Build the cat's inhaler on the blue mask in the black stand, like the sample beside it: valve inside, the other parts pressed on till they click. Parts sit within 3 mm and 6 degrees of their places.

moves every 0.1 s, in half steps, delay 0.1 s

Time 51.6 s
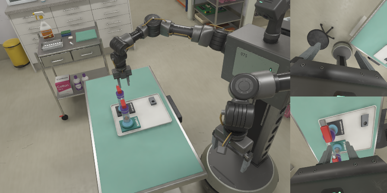C541 R451727542500600500596500528044e501644573 L557678369500600500441500580110e620603381

R568498485e518498541
R547498489e512496524
R531498493e507494513
R516500496
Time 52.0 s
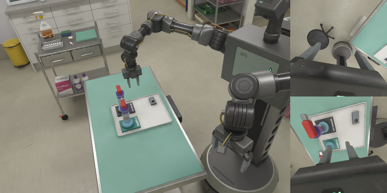C541 R465726539500600500596500528044e505643582 L557678369500600500441500580110e620603381

hold
hold
hold
hold
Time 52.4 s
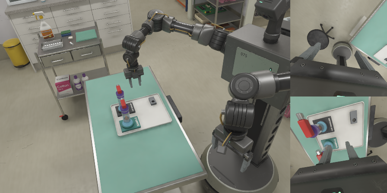C541 R467726539500600500596500528044e505643583 L557678369500600500441500580110e620604381

hold
hold
hold
hold
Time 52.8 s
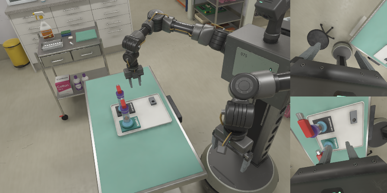C541 R467726539500600500596500528044e505643583 L557678369500600500441500580110e620604381

hold
hold
hold
hold
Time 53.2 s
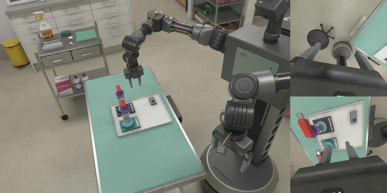C541 R467726539500600500596500528044e505643583 L557678369500600500441500580110e620604381

done
